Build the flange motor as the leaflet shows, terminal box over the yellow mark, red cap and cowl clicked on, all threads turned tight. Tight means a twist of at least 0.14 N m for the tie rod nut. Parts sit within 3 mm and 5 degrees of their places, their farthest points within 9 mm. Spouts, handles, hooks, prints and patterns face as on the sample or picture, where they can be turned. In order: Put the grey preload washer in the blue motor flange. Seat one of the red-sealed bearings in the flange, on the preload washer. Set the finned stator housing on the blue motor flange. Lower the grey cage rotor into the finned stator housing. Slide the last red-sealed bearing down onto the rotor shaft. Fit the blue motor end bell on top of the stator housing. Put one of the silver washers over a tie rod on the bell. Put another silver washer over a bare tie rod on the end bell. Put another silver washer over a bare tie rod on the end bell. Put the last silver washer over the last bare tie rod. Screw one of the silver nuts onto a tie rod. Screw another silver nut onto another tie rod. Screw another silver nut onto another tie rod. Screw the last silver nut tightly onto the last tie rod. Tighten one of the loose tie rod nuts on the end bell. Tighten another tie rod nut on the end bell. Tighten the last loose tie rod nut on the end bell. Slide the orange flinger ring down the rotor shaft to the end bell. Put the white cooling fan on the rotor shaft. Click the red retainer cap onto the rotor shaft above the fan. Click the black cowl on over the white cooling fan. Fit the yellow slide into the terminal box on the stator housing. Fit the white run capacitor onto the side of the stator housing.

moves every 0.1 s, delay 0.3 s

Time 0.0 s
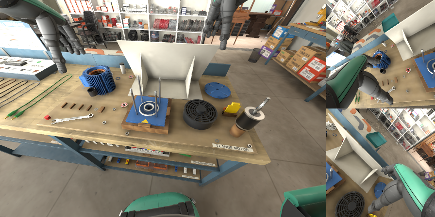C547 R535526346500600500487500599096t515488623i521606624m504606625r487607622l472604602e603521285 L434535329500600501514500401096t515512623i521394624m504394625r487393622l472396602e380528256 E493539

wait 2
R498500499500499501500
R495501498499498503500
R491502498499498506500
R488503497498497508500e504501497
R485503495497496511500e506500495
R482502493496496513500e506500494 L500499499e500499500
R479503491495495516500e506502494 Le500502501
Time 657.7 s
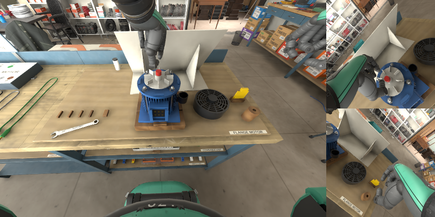C551 R577536313500600500479500598011t517528606i517566608m506543574r490540566l479539560e626532231 L493543327500600500478500402012t517472606i518433608m506457574r490460565l478461559e406494275 E498543

R485520511500498500500t499494500 L477498494500499500500
R480528516500498500500 L466497492
R476534520500498500500 L457496490500499500500
R473538522500497500500 L452495489500499500500e463516470
R472540523500497500500 L451495488500498500500e465518467
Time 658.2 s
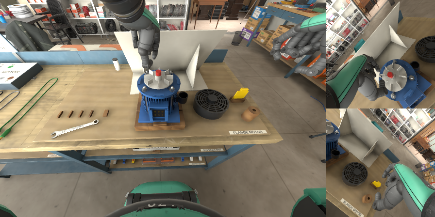C551 R573541316500600500478500598029t516516608i516578608m506543574r490540566l479539560e626532233 L488543326500600500478500402012t517472606i518433608m506457574r490460566l478461559e401495272 E498543

R472540523501497500500 L451495487e467522466
R472540523501497500500 L451496487e470526465
R476538520 L450495488499499501500
R482535515500498500500 L450495488499498501500
R489527510 L450495488
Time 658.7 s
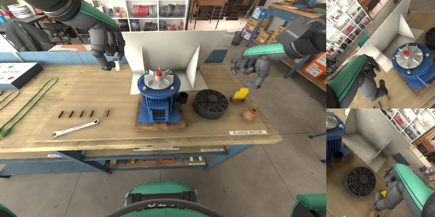C551 R559561327500600499473501596029t516516607i516578608m506543574r490540566l479539560e625531244 L464541320501600501481501402012t517473606i518433608m506457574r490460566l478461559e383504256 E498543

R495518504 L450495488500499500500
R499510501 L451495488500499500500
L452494488500498501500
L456495489
R500500500 L462496491
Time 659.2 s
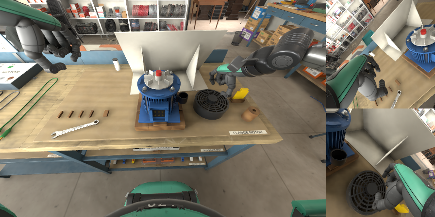C551 R551577334500600499470501595029t516516607i516578608m506543574r490540566l479539560e622533253 L434538313501600501483501401012t517473606i518433608m506457574r490460566l478461559e370524234 E498543

L472497493499499500500
L482498496
L490499498
hold
hold
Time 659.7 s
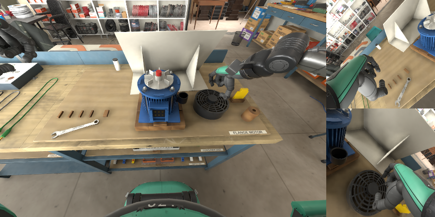C551 R551578334500600500470500595029t516516607i516578608m506543574r490540566l479539560e622533253 L416536308500600500485500401012t517473606i518433608m506457574r490460566l478461559e369533226 E498543

hold
R501503500
R501508500
R501516499
R501521499
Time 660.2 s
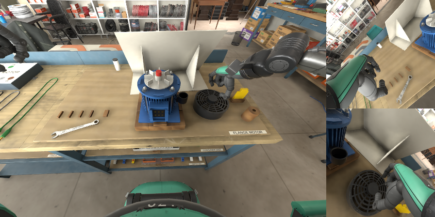C551 R551578334500600500470500595029t516516607i516578608m506543574r490540566l479539560e622533253 L413536307500600500486500401012t517473606i518433608m506457574r490460566l478461559e369534225 E498543

R501522499
R501519500
R501515500
R500511500
R500505500
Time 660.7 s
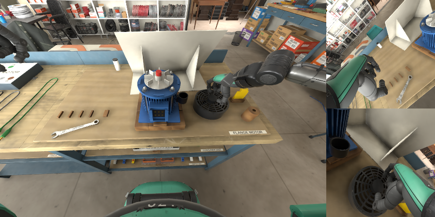C551 R551587334500600500470500595029t516516607i516578608m506543574r490540566l479539560e622535253 L413536307500600500486500401012t517473606i518433608m506457574r490460566l478461559e369534225 E498543

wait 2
R500500500
Rt500502500i500498500
Rt501505500i500495500
Ri500495500
Rt501504500i501495500
Rt500498500i501495500
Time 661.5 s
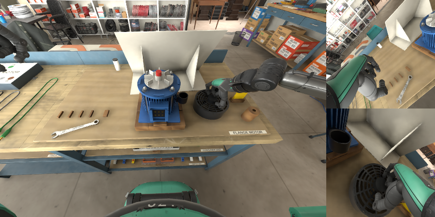C551 R552591334500600500470500595028t516517607i516577608m506543574r490540566l479539560e622536253 L413536307500600500486500401012t517473606i518433608m506457574r490460566l478461559e369534225 E498543

Ri500499500
Rt500505498i501495498m500500499r500500499l500500499
Rt501512497i502490496m500500497r500500497l500500497
Rt501516496i502486494l501500497
Rm500500497r500500497l501501497
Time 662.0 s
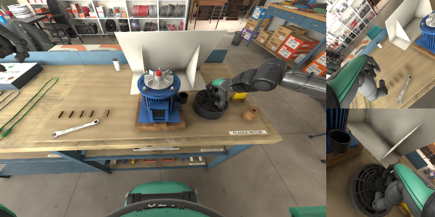C551 R552591334500600500470500595024t516518607i517571608m506543574r490540566l479539560e622536253 L413536307500600500486500401012t517473606i518433608m506457574r490460566l478461559e369534225 E498543

Rt501516495i502484493m500500497r500500497l501501497
Rm500500497r500500497
Rm500500497r500500497l500500498
R500499499t502518494i504481492m500500497r500500497l500500498
R500495499t502522491i504478489m500500497l500500498
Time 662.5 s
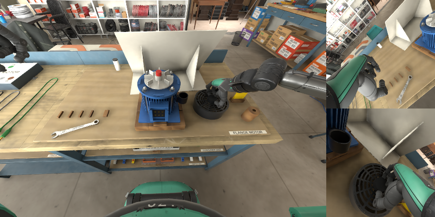C551 R552591334500600499470501595020t516522607i517571607m506543569r490540561l479540555e622536253 L413536307500600500486500401012t517473606i518433608m506457574r490460566l478461559e369534225 E498543

R499488500t502523491m500500497r500501498l500501498
R498478500t502524490i505477488m500501498
R495468499m500501498
R489458498r499501499l500501499e498489507
R483453498500501500500e496486513
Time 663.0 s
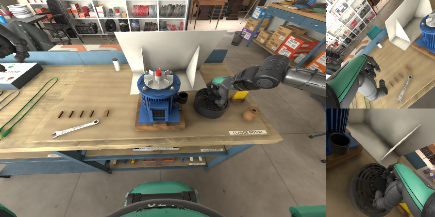C551 R551587334500600500470500595020t517522607i517570608m506544564r491541557l479541552e622535253 L413536307500600500486500401012t517473606i518433608m506457574r490460566l478461559e369534225 E498543

R481449497
R480449497m500501500r500502499
R479448497
R477449497500501500500
R474451497
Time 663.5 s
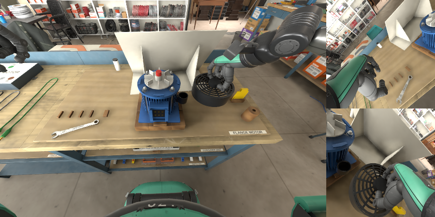C551 R544565333500600500471500596021t517522607i517570608m506544563r490542556l478542551e620530258 L413536307500600500486500401012t517473606i518433608m506457574r490460566l478461559e369534225 E498543

R469455496e478475526
R462462495
R456469494500501500500
R450480493
R447489493e463479527
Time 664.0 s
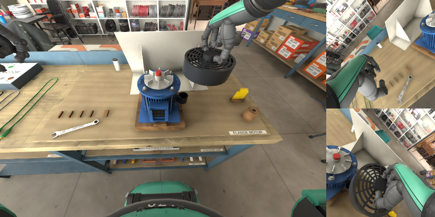C551 R530540331500600500472500596021t517522607i517570608m506545563r490543556l478542551e612520270 L413536307500600500486500401012t517473606i518433608m506457574r490460566l478461559e369534225 E498543

R449495493
R453497493
R463501494500501501500
R474504496
R487507498
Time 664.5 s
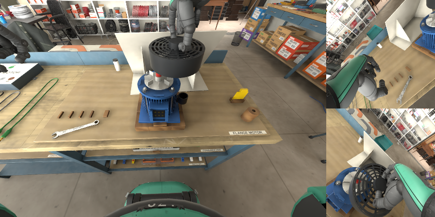C551 R504533327501600500473500596021t517522607i517570608m506545563r490543556l478542551e594509285 L413536308500600500486500401012t517473606i518433608m506457574r490460566l478461559e369534225 E498543

R495509499
R500506499
hold
hold
hold
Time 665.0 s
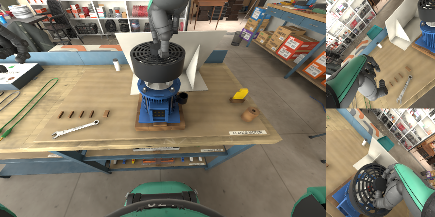C551 R494536326500600500474500597021t517522607i517570608m506545563r490543556l478542551e584508290 L413536308500600500486500401012t517473606i518433608m506457574r490460566l478461559e369534225 E498543

R500504500
R501509501500499501500
R501513501
R501514501499500501500e505504499
R500516501
R500517500
